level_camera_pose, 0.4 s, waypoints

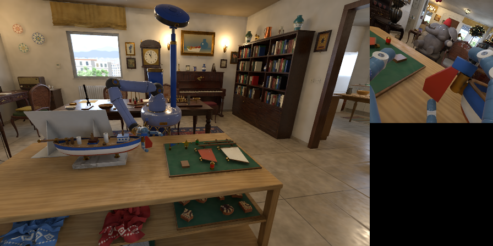R -189 391 910, 60 -4 -80, -79 11 -60, 124, tips 0 -69 146, 61 35 147, -61 36 147. Base. Camera 507, 1 31 95, 100 -2 0
R453598478560496420421511440124t500500500i500500500m500500500 B500500500

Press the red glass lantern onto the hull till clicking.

R449598483561497421421509439104t500511500i489494500m511493500
